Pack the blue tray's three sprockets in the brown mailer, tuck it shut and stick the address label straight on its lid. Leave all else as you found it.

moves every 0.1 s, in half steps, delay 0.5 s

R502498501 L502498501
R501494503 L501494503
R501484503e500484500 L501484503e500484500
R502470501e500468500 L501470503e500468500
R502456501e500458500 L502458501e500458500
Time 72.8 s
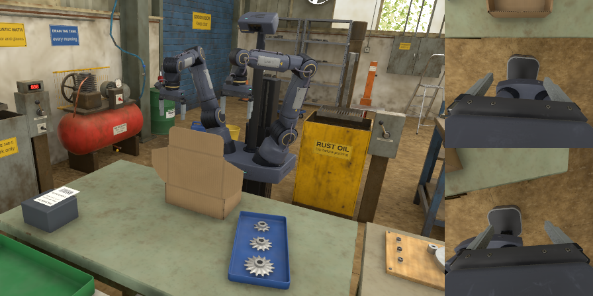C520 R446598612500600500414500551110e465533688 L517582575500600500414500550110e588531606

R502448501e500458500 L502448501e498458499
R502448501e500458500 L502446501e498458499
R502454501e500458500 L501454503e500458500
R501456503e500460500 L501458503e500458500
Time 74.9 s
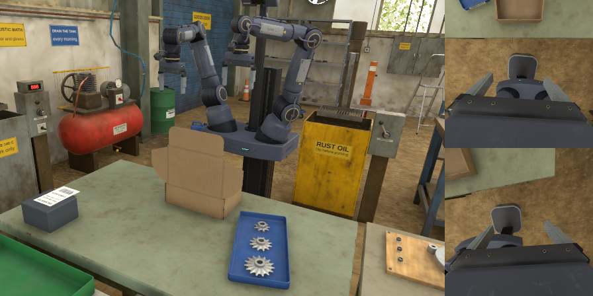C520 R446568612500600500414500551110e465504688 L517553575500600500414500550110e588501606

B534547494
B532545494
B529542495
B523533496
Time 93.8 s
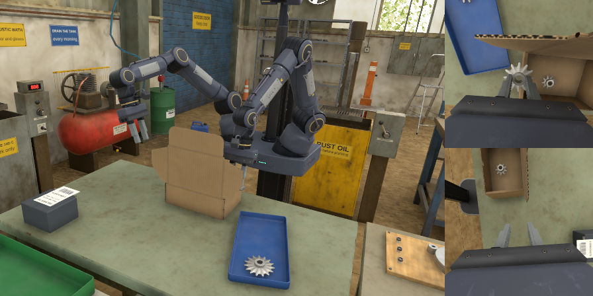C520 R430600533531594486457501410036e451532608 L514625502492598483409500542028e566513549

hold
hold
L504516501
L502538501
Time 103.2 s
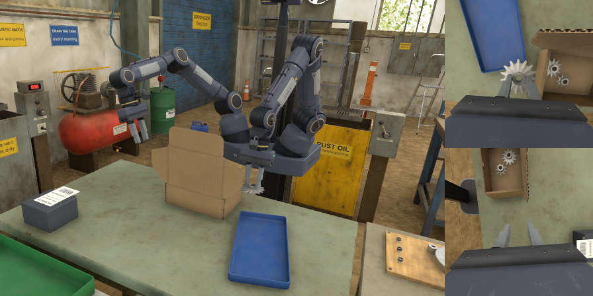C520 R430600533531594486457501410036e451533608 L528624499492598483409500541029e574510548

L402500544500502500500
L404498543
L412498539
L438498528
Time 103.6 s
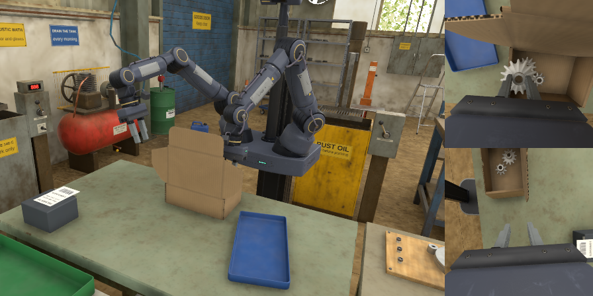C520 R430600533531594486457501410036e451532608 L506624509492598483409500542029e560514553

L461498519
L484498509
hold
hold
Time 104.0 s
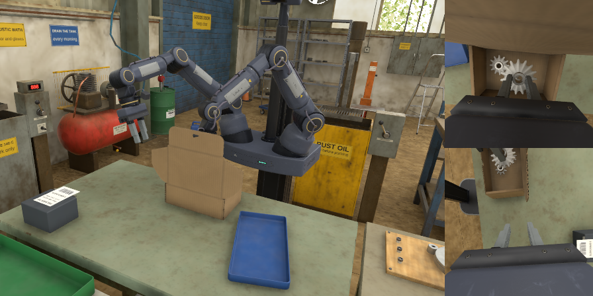C520 R430600533531594486457501410036e451532608 L484625518492598483409500542029e547520558

hold
hold
hold
L504496500
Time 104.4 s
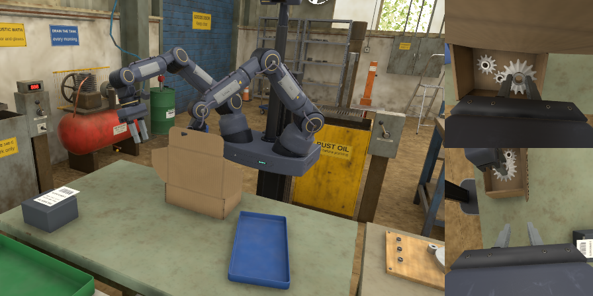C520 R430600533531594486457501410036e451532608 L477625521492598483409500542029e541524560

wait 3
L502516501
L502538501
L502568501
L502586501
L504582501
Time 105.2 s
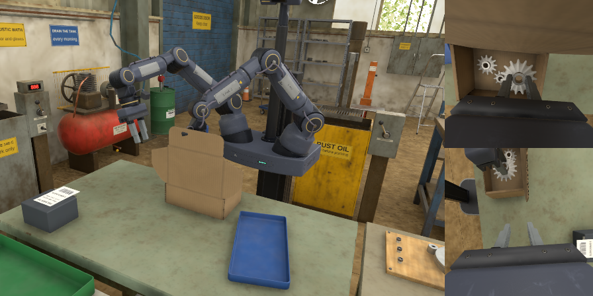C520 R430600533531594486457501410036e451532608 L477625521492598483409500542029e541524560

L504564501
L504540501
L502518501499500502515
L504506500
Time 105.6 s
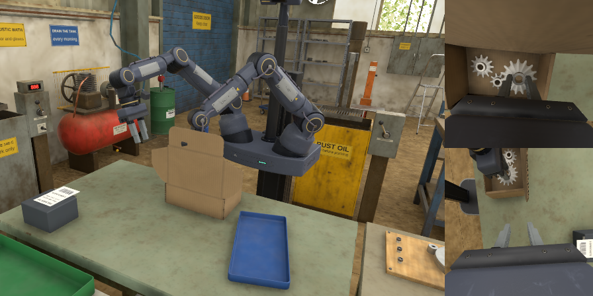C520 R430600533531594486457501410036e451532608 L477636521492598483409500542029e537528559

L504500500500500500500
hold
hold
hold
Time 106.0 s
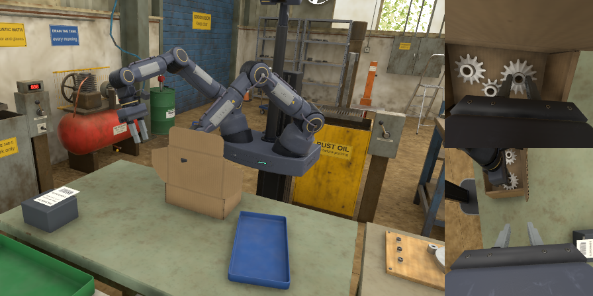C520 R430600533531594486457501410036e451532608 L477649521492598483409500542029e532536557

R514494490 L502474501499506502500
R527490474 L502446501499512504500
R546486453 L502418501498518506500
R558484443 L507404498497522507493
R551484451 L523408491496526509500
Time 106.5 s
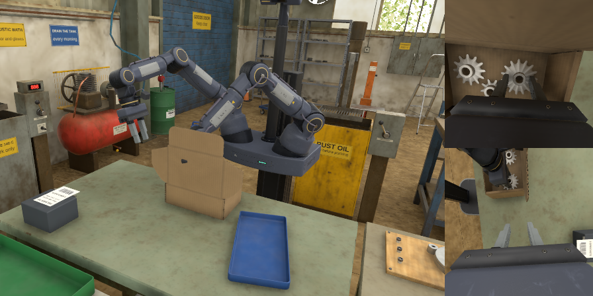C520 R430600533531594486457501410036e451532608 L477649521492598483409500542044e532537557

R534488466 L538422485496528509500
R517492483 L559438475498532512500
L573452470498534512500
L586460466496536511500
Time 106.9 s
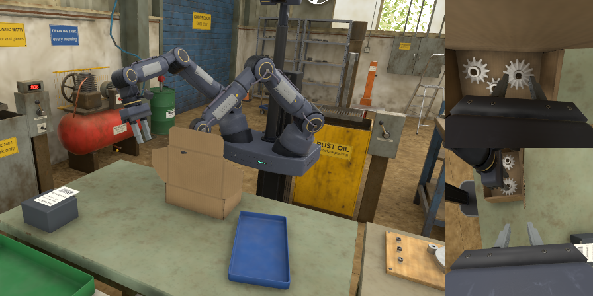C520 R435599527532594486457501410036e453533605 L477639521488598482413498550044e537530557

R504498501 L586462466496536511500
L586464466497534514500
L588464465497534514500
L590464466496536511500
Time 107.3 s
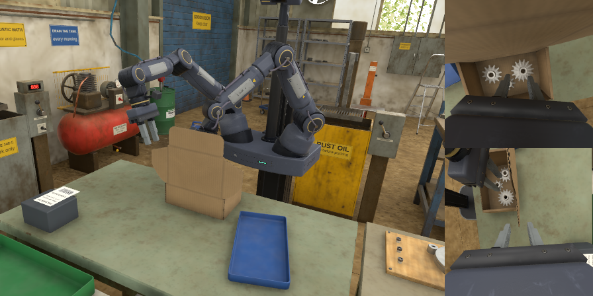C520 R442596519531594486457501410036e456533599 L484622517477596484426493567037e554517553

L588464467496536511500
L581466467496536511500
L575468467496536511500
L560474465496536511500
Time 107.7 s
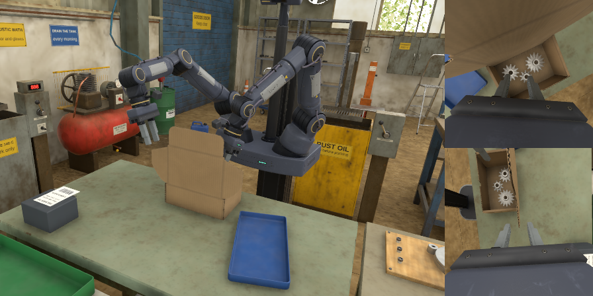C520 R443596519531594486457501410036e456533599 L502614510464593489447490584037e579511544

L548480463495536513500
L531488463495536513500
L517492461496536511500
L500496460496536511500
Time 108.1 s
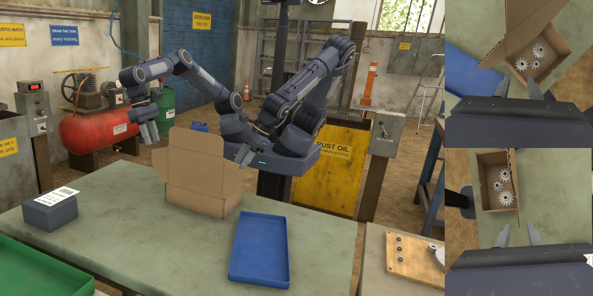C520 R443596519531594486457501410036e456533599 L521606502454589497472489595037e602511541

L489502462495536513500
L481506461497536514500
L479506460496534511500
L482506468496528509500
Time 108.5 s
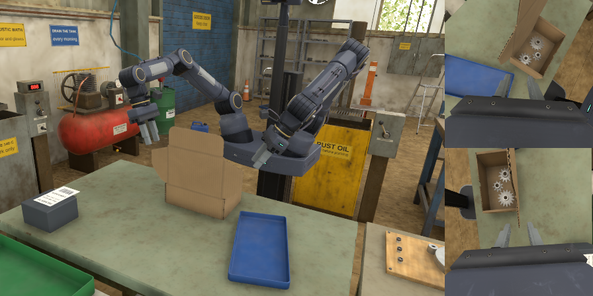C520 R443596519531594486457501410036e456533599 L531602494446584507500491600037e612514538

L486502480497520507500
L493500491499510504500
hold
hold
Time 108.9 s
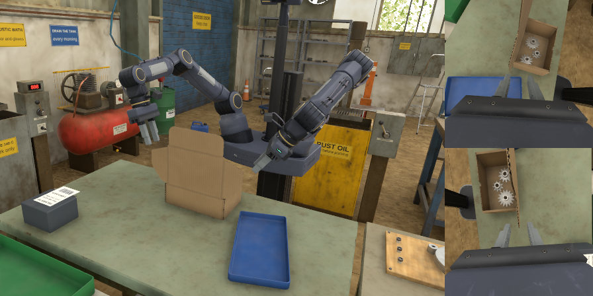C520 R443596519531594486457501410036e456533599 L529602485442579520527495596037e612524527

hold
hold
hold
R499500502 L499498502
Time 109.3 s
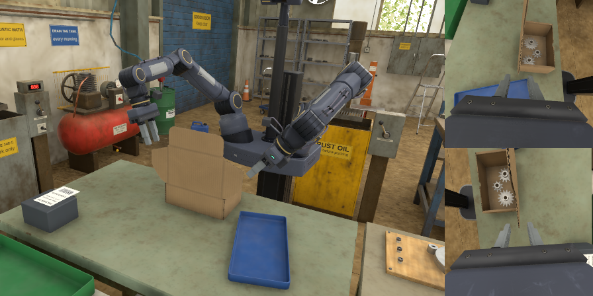C520 R443596519531594486457501410036e456533599 L526603480442577528542499591037e609531520

L499498504
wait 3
R504508501 L489510506
R506518500 L476524512
R511532498 L468534518
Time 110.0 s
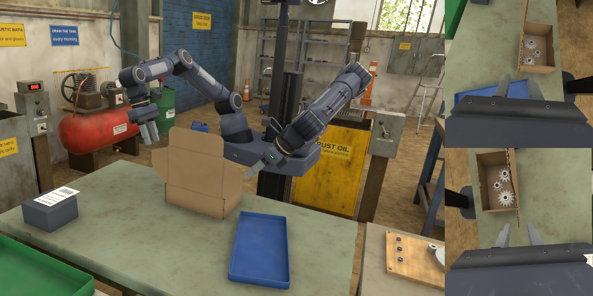C520 R443597519531594486457501410036e456534599 L526603480442577528542499591037e608531520

R514538497 L468538518
R513532499 L475530516
R509520499 L485518511
R504510500
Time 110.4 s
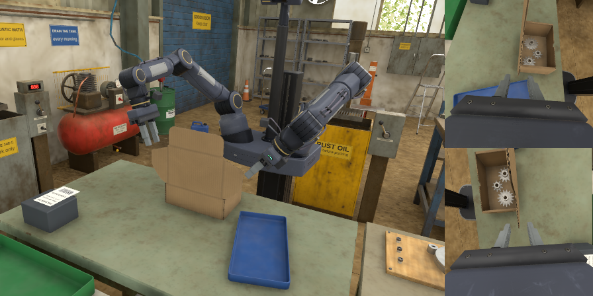C520 R443598519531594486457501410036e455534599 L524605481442577528542499591037e608531519

hold
R501498503 L501498503
R501498503500500500464 L499498502500502500464
hold
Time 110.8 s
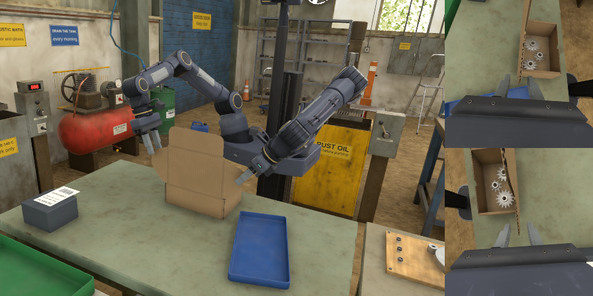C520 R446605518531594486457501410036e455535598 L518612484442577528542499591037e604534517

hold
hold
hold
hold
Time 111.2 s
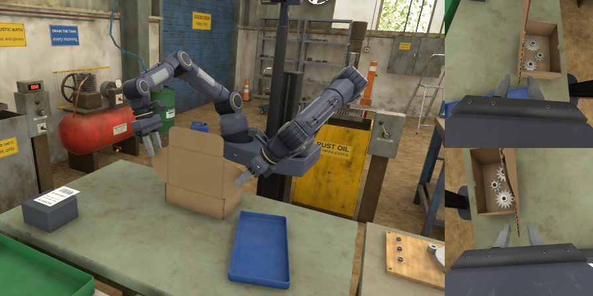C520 R446606518531594486457501410036e455535598 L518613484442577528542499591037e604535517

hold
hold
hold
hold
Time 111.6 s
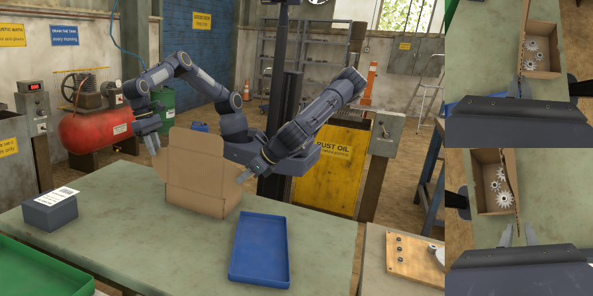C520 R446606517531594486457501410018e455535598 L518613484443577528543499590003e604535516

R504498506500510500500 L503498508500490500500
R505498510500520500500 L504498512500480500500
R508498514500528500500 L504498517500472500500
R510498514500534500500 L505498519500466500500
R511498515500538500500 L505498521500462500500
R513498516500538500500 L503500520500464500500
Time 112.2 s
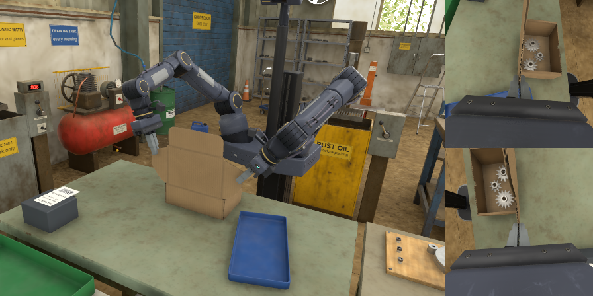C520 R446606517531594486457501410002e455535598 L518613484442577528543499590002e604535516

R514498514499538502500 L503500520500464500500
R514498514497536501500 L500500522497464501500
R514498514497536501500 L500500522497464501500
R517498513498536499500 L498500521500464500500
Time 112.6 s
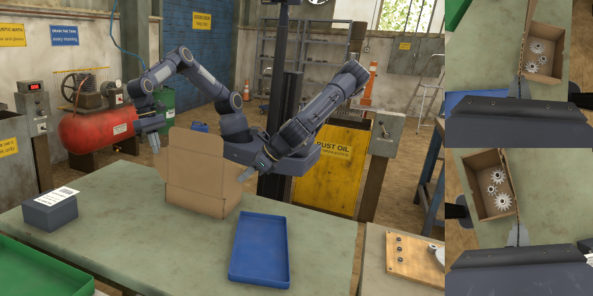C520 R447606519528594480441501420002e456530603 L518613486438577516524499597002e607529521

R517498511498536499500 L496500522500464500500
R517500511497536501500 L496500522497464501500
R518500509497536501500 L496502522497464501500
R518500509498536499500 L494502521499466502500
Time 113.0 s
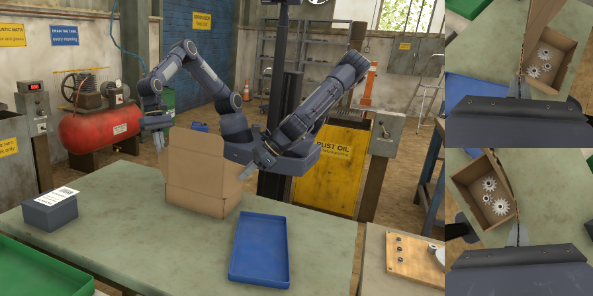C520 R450606522521594472420499440002e460523609 L519613490435576497496501600002e609522529

R518500509496536499500 L492502521499466504500
R519500507496534500500 L490502520499466504500
R519500507494534500500 L490502520496466505500
R521502508494536500500 L488504519496464505500
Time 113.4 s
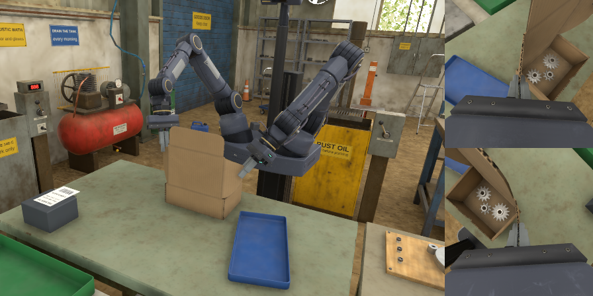C520 R453606524511593466407498464002e465517613 L518613495438575477468502595002e604515536

R521502508492536499500 L488504519495466507500e441496527
R521504508491536501500 L488506519495466509500e443502519
R519504505489534500500 L489506517493466508500e445506515
R521506506489534500500 L489506517492466510500e440510516
